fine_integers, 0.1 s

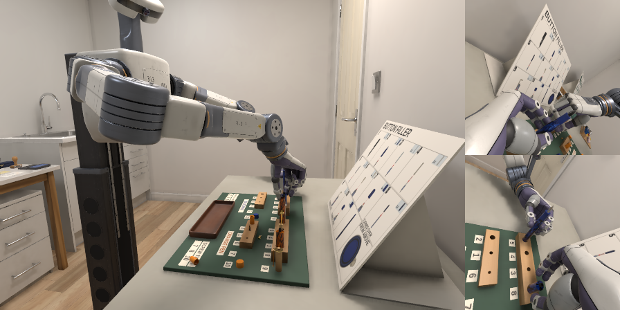R 545 -83 868, 0 0 -100, 57 82 0, 27, tips 15 26 124, 23 68 125, 7 67 125, -10 40 66, -21 39 60. L 545 36 887, -39 -92 0, -92 39 0, 9, tips 15 -36 125, 24 -59 125, 6 -60 125, -10 -43 56, -22 -41 51. Base. Camera 570 -825 1121, -22 96 -18, 97 22 -3
54493,-8327,86755,-9386,-29939,-33,2677,1452,2572,12409,2344,6758,12528,674,6740,12501,-992,4015,6566,-2143,3877,5953,54547,3591,88689,9065,-13733,9055,855,1515,-3582,12467,2381,-5906,12538,576,-5968,12485,-1020,-4285,5555,-2190,-4149,5080,0,0,0

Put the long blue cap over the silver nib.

54512,-8348,86510,-9386,-29945,-33,2686,1449,2583,12410,2388,6789,12528,676,6734,12504,-995,4019,6553,-2103,3882,5930,54547,3598,88690,9063,-13731,9056,0,1888,-5975,11552,2139,-4590,12035,532,-5081,12067,-1055,-4234,5603,-2121,-4065,5163,0,-17,1
